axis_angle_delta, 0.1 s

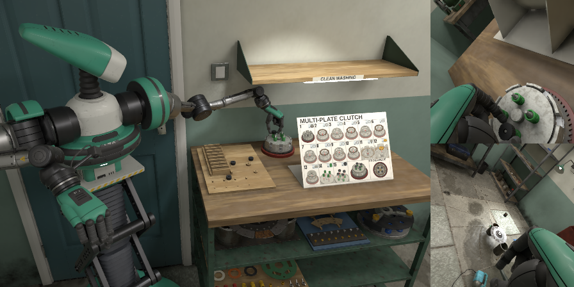R 485 -202 278, 13 2 -99, 97 21 13, 5, tips 15 32 125, 16 61 126, 7 43 74, -10 40 66, -21 39 59. L 111 870 103, -1 0 -100, -77 -64 1, 15, tips 23 -25 124, 15 -66 125, 7 -45 63, -10 -41 57, -22 -41 52. Base. Camera 1076 -389 801, -67 59 -44, 66 75 0

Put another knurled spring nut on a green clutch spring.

right position: 0.0 0.0 0.0; gripper: 0.5; thumb: 0.0 0.0 0.0; index: 0.1 0.0 0.0; middle: 0.0 0.0 0.0; ring: 0.0 0.0 0.0; little: 0.0 0.0 0.0
left position: 0.0 -0.2 0.8; gripper: 2.1; thumb: -0.6 0.4 0.0; index: 0.0 -0.5 0.0; middle: 0.0 0.0 0.6; ring: 0.0 0.1 0.4; little: 0.0 0.0 0.3
base: 0.0 0.0 0.0
